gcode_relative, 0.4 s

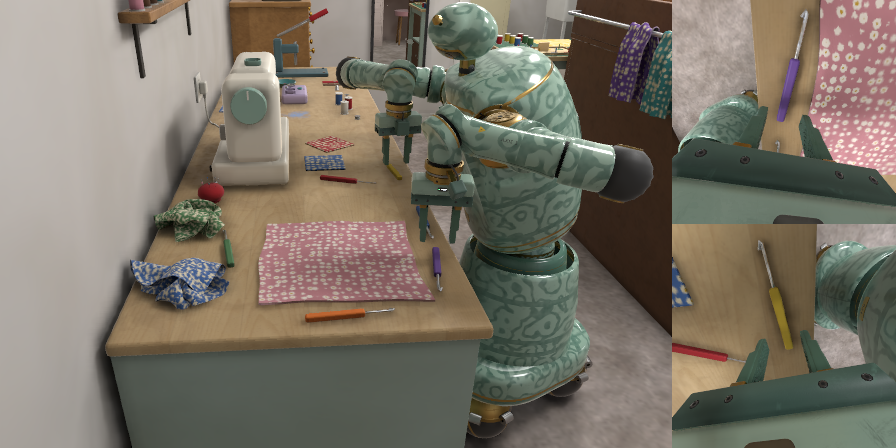R 372 3 181, 0 0 -100, -98 -20 0, 45. L 334 433 184, 0 0 -100, 99 -13 0, 45. Base. Camera 532 1367 686, 0 -89 -46, -100 0 0

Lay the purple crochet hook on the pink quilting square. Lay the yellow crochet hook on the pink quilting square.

T1 G91 G1 X-0.8 Y-0.6 Z-28.6
T2 G91 G1 X-1.0 Y-0.6 Z-32.9
